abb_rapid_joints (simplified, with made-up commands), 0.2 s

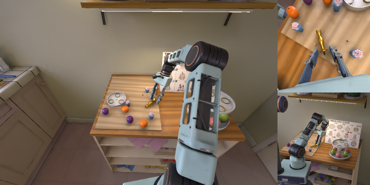R joints 28 51 20 74 0 73 -136, 557 -81 38, -20 32 -93, 84 55 0, 48. Torso joints 327. Base. Camera 3 122 620, 73 -11 -67, -15 -99 0
MoveAbsJ [28.0,51.1,20.2,73.7,-0.4,73.1,-136.0], v10, fine, tool0;
g_MoveTo 48.1;
Set_torso [327.4];
Set_base [0.0,0.0,0.0];

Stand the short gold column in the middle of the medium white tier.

MoveAbsJ [28.0,51.1,20.2,73.8,-0.4,72.9,-136.0], v10, fine, tool0;
